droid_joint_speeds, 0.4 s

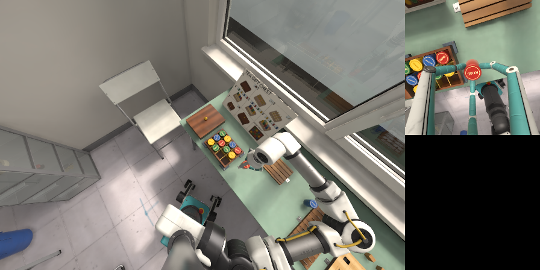R joints 117 48 -86 114 -78 99 46, 483 -135 128, 0 -1 -100, -93 -37 0, 38, tips 0 -24 198, 21 13 199, -23 14 199. Torso joints 161. Base. Camera 259 19 907, 31 18 -93, 49 -87 -1

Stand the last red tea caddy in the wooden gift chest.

[0.01, -0.60, -0.05, -0.25, 0.00, -0.10, 0.34, 0.87, 0.000, 0.000, 0.000, 0.000, 0.000, 0.000, 0.000, 0.000, 0.000, 0.000, 0.000, 0.000, 0.000]
